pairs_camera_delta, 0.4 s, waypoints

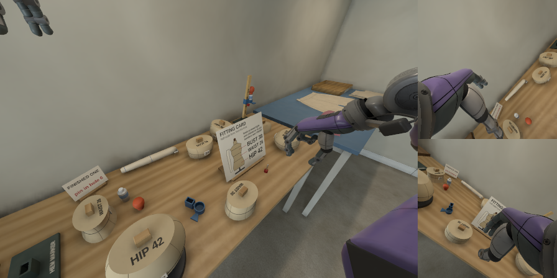R 251 45 405, 0 82 57, -67 -42 61, 40, tips 15 19 124, 24 74 125, 7 75 125, -10 40 66. L -286 -175 229, 0 82 57, 38 53 -76, 96, tips 15 12 123, 23 -106 124, 6 -106 125, -10 -40 66. Base. Camera 552, 0 -82 -57

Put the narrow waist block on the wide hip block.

R: position x=-1 y=+0 z=+0 rotation rx=-0.1 ry=-0.2 rz=-0.4 thumb thumb_x=+0 thumb_y=+0 thumb_z=+0 index index_x=+0 index_y=+0 index_z=+0 middle middle_x=+0 middle_y=+0 middle_z=+0 ring ring_x=+0 ring_y=+0 ring_z=+0 | L: position x=-7 y=+21 z=+13 rotation rx=+0.0 ry=+0.0 rz=+0.0 grip=-5 thumb thumb_x=+0 thumb_y=-7 thumb_z=+1 index index_x=+0 index_y=+10 index_z=+1 middle middle_x=+0 middle_y=+7 middle_z=+0 ring ring_x=+0 ring_y=+0 ring_z=+0 | base forward=+0 left=+0 turn_left=+0.0
